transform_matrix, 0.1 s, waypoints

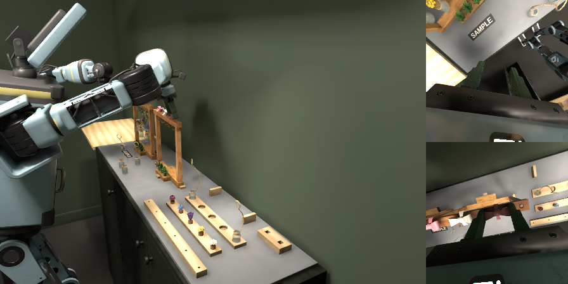R 518 -64 305, 30 0 -95, -3 -100 -1, 47. L 348 362 236, -1 -1 -100, -76 -65 2, 51. Base. Camera 45 -1235 602, 46 83 -31, 87 -49 1
right matrix: 0.954 -0.029 0.298 0.518 -0.031 -1.000 0.001 -0.064 0.298 -0.010 -0.955 0.305; gripper: 0.047
left matrix: 0.646 -0.763 -0.012 0.348 -0.763 -0.646 -0.014 0.362 0.002 0.018 -1.000 0.236; gripper: 0.051
base: 0.000 0.000 0.000

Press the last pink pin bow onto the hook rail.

right matrix: 0.954 -0.030 0.298 0.518 -0.031 -1.000 0.000 -0.064 0.298 -0.010 -0.955 0.296; gripper: 0.039
left matrix: 0.646 -0.763 -0.012 0.348 -0.763 -0.646 -0.014 0.362 0.003 0.018 -1.000 0.236
